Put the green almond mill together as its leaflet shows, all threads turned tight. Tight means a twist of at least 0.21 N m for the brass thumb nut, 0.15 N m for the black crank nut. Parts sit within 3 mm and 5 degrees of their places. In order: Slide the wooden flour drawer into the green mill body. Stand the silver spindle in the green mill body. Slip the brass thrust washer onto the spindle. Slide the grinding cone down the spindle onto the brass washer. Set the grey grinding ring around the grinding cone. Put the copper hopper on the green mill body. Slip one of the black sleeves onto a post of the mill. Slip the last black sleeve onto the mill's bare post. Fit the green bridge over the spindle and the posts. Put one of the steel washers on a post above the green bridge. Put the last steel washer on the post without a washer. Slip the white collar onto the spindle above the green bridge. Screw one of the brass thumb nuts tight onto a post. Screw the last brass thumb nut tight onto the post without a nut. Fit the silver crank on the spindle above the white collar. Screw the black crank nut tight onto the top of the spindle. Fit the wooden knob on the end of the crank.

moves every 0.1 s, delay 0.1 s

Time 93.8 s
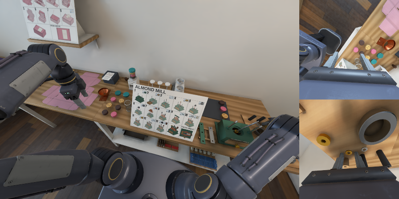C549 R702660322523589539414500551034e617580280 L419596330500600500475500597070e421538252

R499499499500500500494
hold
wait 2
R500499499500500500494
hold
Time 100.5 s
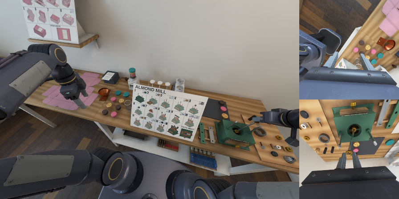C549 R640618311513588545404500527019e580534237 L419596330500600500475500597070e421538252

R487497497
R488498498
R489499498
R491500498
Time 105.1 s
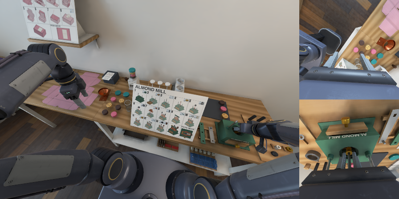C549 R633645310511590541404500527019e583536253 L419596330500600500475500597070e421538252

hold
hold
hold
hold
R500489500
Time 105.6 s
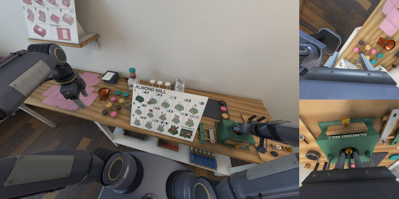C549 R633645310511590541404500527026e583536253 L419596330500600500475500597070e421538252

R500475500
R499458500
R499447499
R499440499
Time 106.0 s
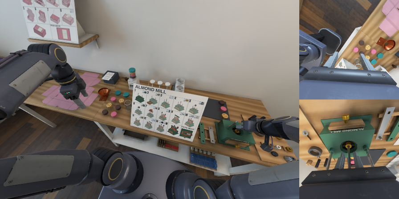C549 R633639310511590541404500527026e580534246 L419596330500600500475500597070e421538252

R501440498500500500524
R503447497
R506456495
R513473492
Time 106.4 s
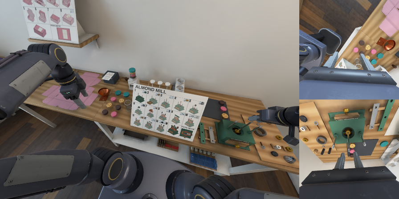C549 R634612310512590542404500527026e581535227 L419596330500600500475500597070e421538253

R521489487
R531509482
R538523478
R543530474
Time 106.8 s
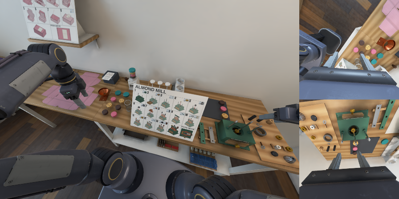C549 R642606305511590542404499527050e581535228 L419596330500600500475500597070e421538253

R546532473
R546533473
R547535472500500500500
R547534472
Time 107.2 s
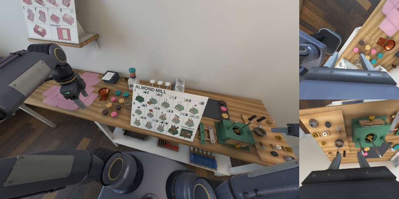C549 R660620294511590541404499527050e584537252 L419596330500600500475500597070e421538252

R547534471
R545533472500500499500
R543532472
R537529476
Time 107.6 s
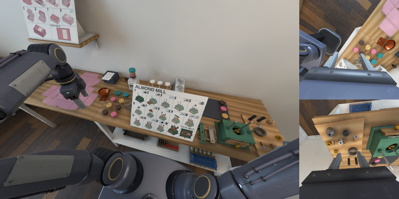C549 R679634282511591541404499527050e601550263 L419596330500600500475500597070e421538252

R531525480
R520519487
R511514492
R504507497
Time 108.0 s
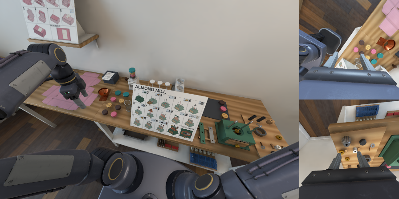C549 R692645274511591541404499527050e614562263 L419596330500600500475500597070e421538252

hold
R499499499
hold
hold
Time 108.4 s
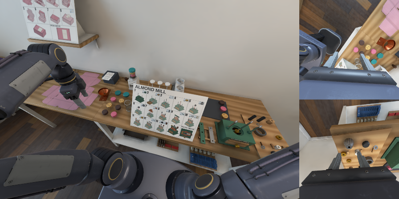C549 R693647274511590541404500527050e616564263 L419596330500600500475500597070e421538252

hold
R499498500
hold
hold
R499499499
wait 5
R498510499
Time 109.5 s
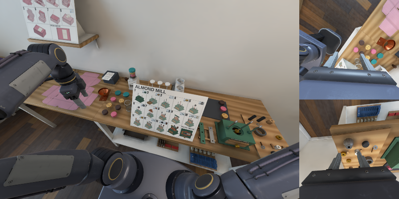C549 R693647274512590541404500527050e615564263 L419596330500600500475500597070e421538252

R498522499499501500500
R498529499
R499526500
R499516499
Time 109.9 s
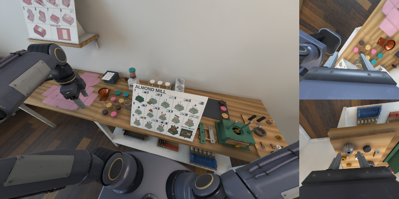C549 R693653273512591540404500528050e617567264 L419596330500600500475500597070e421538252

hold
hold
R499499500500500500493
hold
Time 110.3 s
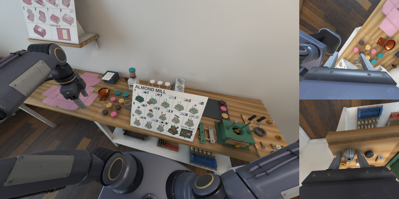C549 R693659273512591540404500528050e619568264 L419596330500600500475500597070e421538252

hold
hold
R499498499500500500493
hold
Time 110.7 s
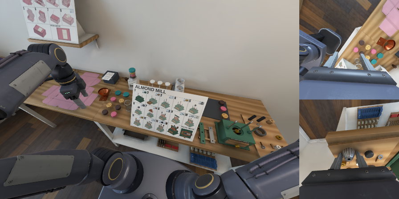C549 R693659273512591540404500528037e619569264 L419596330500600500475500597070e421538252

R499499499500500500493
hold
R500499500501500500493
R500499500501500500504
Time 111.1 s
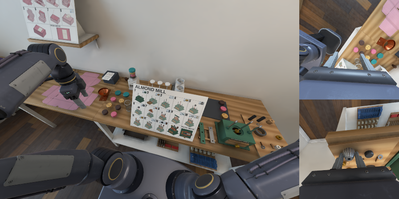C549 R693659273512591540404500528036e619569264 L419596330500600500475500597070e421538252

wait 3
R499499499
hold
hold
R498488500
R495477502
R486469507
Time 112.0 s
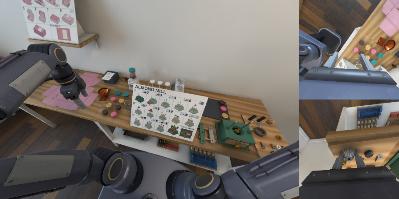C549 R692658273511591541404499528036e618568264 L419596330500600500475500597070e421538252

R476467513
R467464519
R460460523
R456458525e455461494
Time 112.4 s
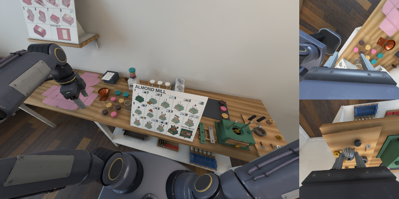C549 R684645279512591541404500528036e608556264 L419596330500600500475500597070e421538252

R456459525
R456459525
R457460524
R456460525
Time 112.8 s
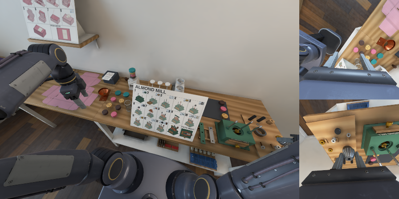C549 R667628290512591541404500528036e590541259 L419596330500600500475500597070e421538252

R456462525e477484448
R454467526e490492440
R453472527
R456484526
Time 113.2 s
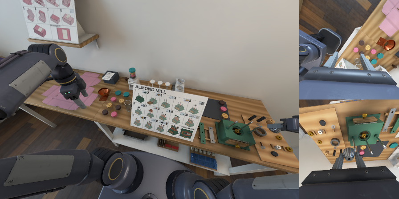C549 R649613301512591541404500528036e579534238 L419596330500600500475500597070e421538252

R464494522
R477505514
R488510506
R496508501
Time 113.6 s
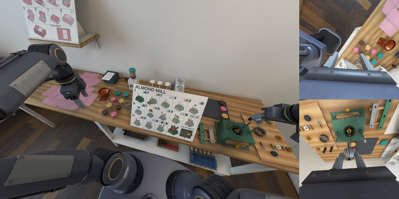C549 R634610310512591541404500528036e581535227 L419596330500600500475500597070e421538252

hold
hold
hold
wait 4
R500503499500500499500
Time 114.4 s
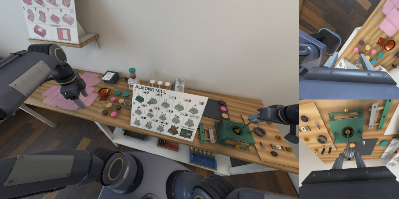C549 R633613311511591541404500528036e581535228 L419596330500600500475500597070e421538252

R500507499
R500508499
R500508499
R500507499
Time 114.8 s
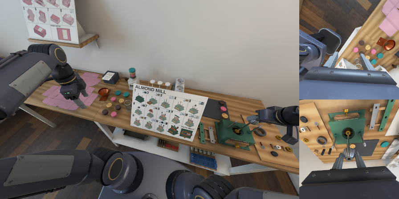C549 R633616311512591541404500528036e580535229 L419596330500600500475500597070e421538252

R500507499
R500504499
R500501499
hold
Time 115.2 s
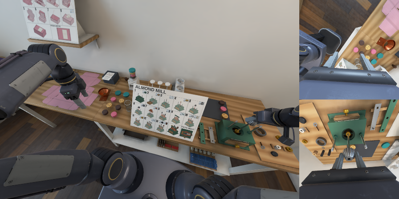C549 R633618311512591541404500528036e580534232 L419596330500600500475500597070e421538252

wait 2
R499508500
R499517500
R500523500501500500500
R500525500
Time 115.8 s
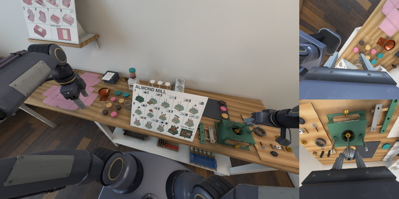C549 R633622311512591541404500528036e579534235 L419596330500600500475500597070e421538252

R500529499
R500533499
R500533499
R500530499
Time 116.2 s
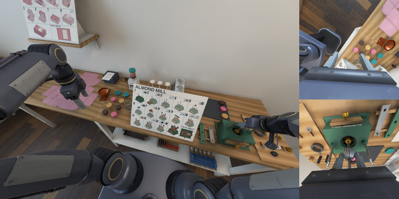C549 R633634311512590541404500528036e579534247 L419596330500600500475500597070e421538252

R499524499
R500515499
R500507499
hold
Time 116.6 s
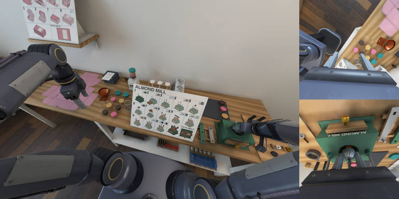C549 R633645311512590541404500528036e582536254 L419596330500600500475500597070e421538252

hold
hold
R499501499500500500510
R499501499500500500507
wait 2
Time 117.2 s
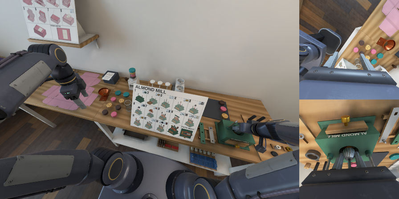C549 R634645311512590542404500528039e582536254 L419596330500600500475500597070e421538252

hold
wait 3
R499490499
R499478499
R499459500
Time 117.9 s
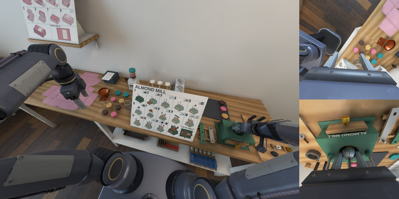C549 R633643311512590541404500528043e581536253 L419596330500600500475500597070e421538252

R499449499
R500442500
R501442499500500500529
R503446499
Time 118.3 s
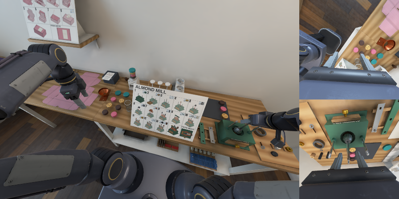C549 R633622311512590542404500528043e578533238 L419596330500600500475500597070e421538252

R507453498
R514470500499500500500
R521488501
R530507502
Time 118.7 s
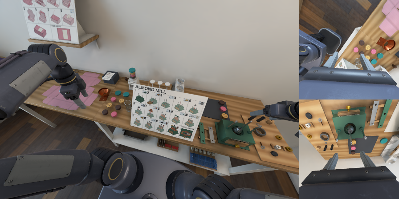C549 R636606311512590541404500528071e581535228 L419596330500600500475500597070e421538253

R538522503
R542535503
R544543502
R542545501
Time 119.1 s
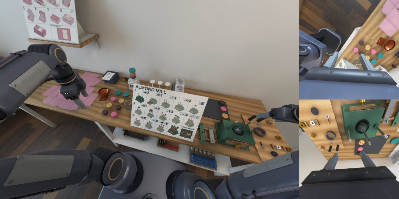C549 R653616312512591541404500528072e579535253 L419596330500600500475500597070e421538252

R539544501
R539544501500500500500
R537542502
R532537501
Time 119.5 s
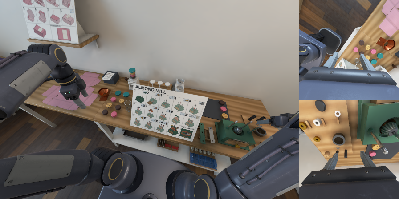C549 R668633312511591540404500527072e593547270 L419596330500600500475500597070e421538252

R524531501
R515522500
R508515500
R503507500
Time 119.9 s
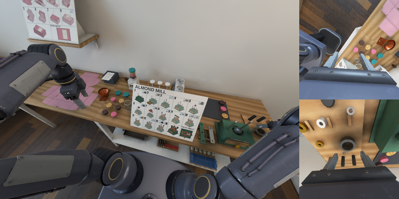C549 R679647312511591540404500527072e603558276 L419596330500600500475500597070e421538252

R501502500
hold
hold
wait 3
R499507499
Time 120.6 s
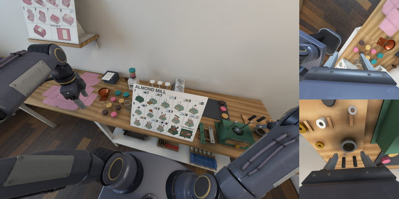C549 R680649313512591541404500528072e605560276 L419596330500600500475500597070e421538252

R498516499
R499522499
R499520499
R499513498
